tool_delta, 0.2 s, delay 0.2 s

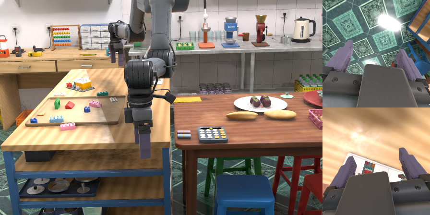R -289 550 2569, -1 100 0, -53 0 85, 94. L -68 477 1099, 0 100 0, -19 0 98, 94. Base. Camera 1527, -1 31 95, 100 3 0

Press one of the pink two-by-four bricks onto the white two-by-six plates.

R522474490500500500474 L500500499 B500500500
